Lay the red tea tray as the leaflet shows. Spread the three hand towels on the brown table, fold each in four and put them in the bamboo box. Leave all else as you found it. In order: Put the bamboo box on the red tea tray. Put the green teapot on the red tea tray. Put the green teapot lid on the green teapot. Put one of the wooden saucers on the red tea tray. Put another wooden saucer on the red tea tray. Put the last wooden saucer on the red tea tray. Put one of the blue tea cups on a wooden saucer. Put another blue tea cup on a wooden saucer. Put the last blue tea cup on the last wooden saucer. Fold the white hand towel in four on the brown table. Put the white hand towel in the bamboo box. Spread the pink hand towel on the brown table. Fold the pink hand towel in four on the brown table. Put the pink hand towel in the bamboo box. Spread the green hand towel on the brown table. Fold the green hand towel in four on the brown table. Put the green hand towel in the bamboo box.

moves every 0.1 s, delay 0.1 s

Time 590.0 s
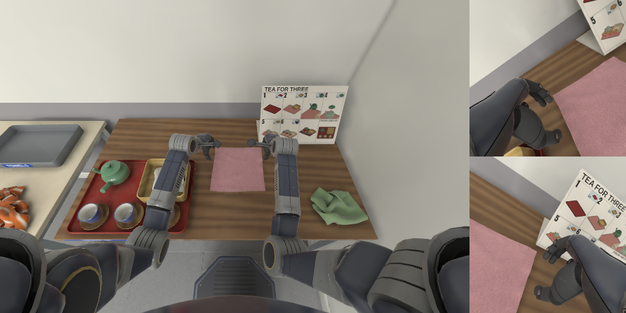C554 R535657370492599508509493599048t515515625i524579625m507578626r490540566l479539559e533627264 L473658370515599503492504400050t515486625i524421626m507420625r490460566l479461560e444628269 E500554

R505495489496489498500 L499493487499501505500
R504496491497491499500 L500494488499501504500
R503497493498493499500 L499495492499501503500
R502498495498495500500 L500497494499501502500
R502499497499498500500 L500498497
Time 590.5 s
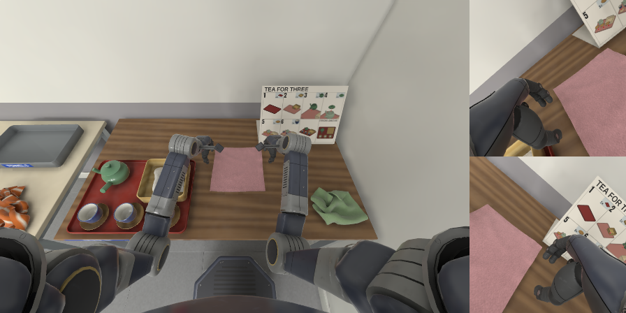C554 R538655365494600501490499600049t515515625i524579625m507579626r490540566l479539559e535627266 L472655364507600501489501401050t515486625i524421626m507420625r490460566l479461560e444629266 E500554

L500499498
R500499499
hold
hold
R499502500 L501502500
R498506501 L502505501
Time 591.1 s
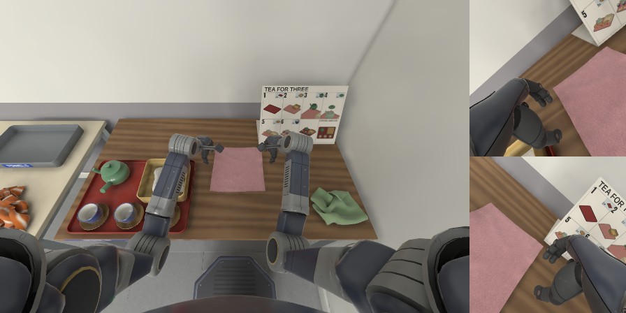C554 R538654364494600499487500599049t515515625i524579625m507579626r490540566l479539559e535627266 L472655363506600500489500401050t515486625i524421626m507420625r490460566l479461560e444629266 E500554

R497509501 L503509502
R496512502 L503512503
R495514503 L504514504
R495516503 L505515504
R494516503 L505516504
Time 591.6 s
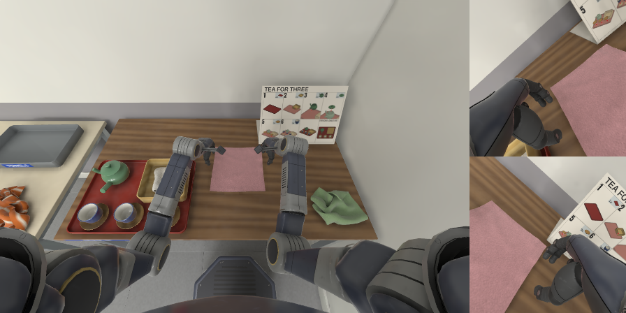C554 R536660366494600499487500599049t515515625i524579625m507579626r490540566l479539559e535627266 L473660365506600500489500401050t515486625i524421626m507420625r490460566l479461560e445629266 E500554

R494516503 L504515504
R494515503 L504515504
R495515503 L505516504
R495516503 L505516504
R495516503 L504516503
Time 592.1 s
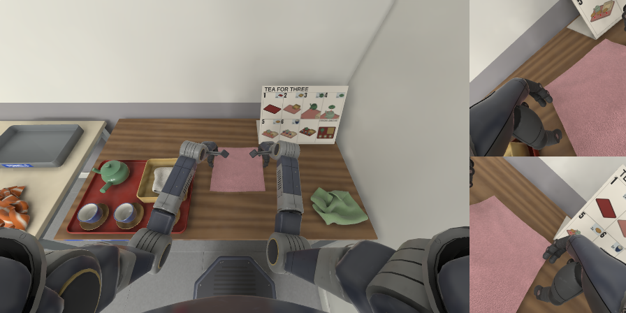C554 R533669368494600499487500599049t515515625i524579625m507579626r490540566l479539559e535627266 L476669368506600500489500401050t515486625i524421626m507420625r490460566l479461560e445628268 E500554

R496516502 L503516502
R497516502 L503516502500500500500
R498517501 L502516501
R499517500 L502516501
R499515500e497499502 L501514500
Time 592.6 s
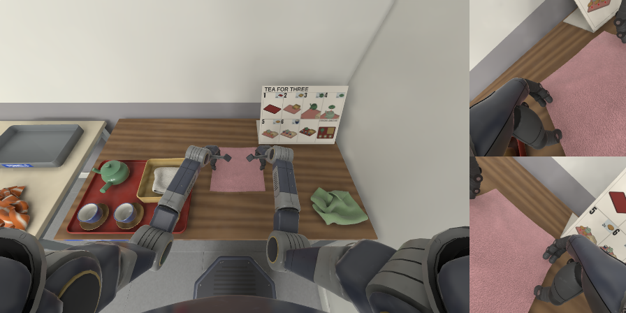C554 R531677370494600499487500599049t515515625i524579625m507579626r490540566l479539559e535626267 L477678369506600499489500401050t515486625i524421626m507420625r490460566l479461560e446628269 E500554

R499512499e497498502 L500511500
R499508499 L500509499
R500505499 L500505499
R500502499 L500502499
L500500499
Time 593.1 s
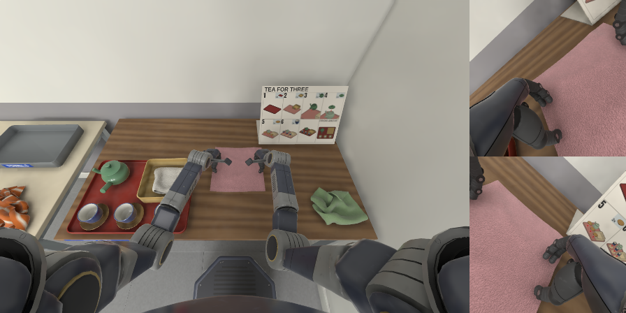C554 R531685370494600499487500599049t515515625i524579625m507579626r490540566l479539559e535626267 L478685370506600499489500401050t515486625i524421626m507420625r490460566l479461560e446628270 E500554

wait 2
R500500499 L500500499
R500501499 L501502499
R500502499 L501503499
R500502499 L500503499
R500502499 L500503499
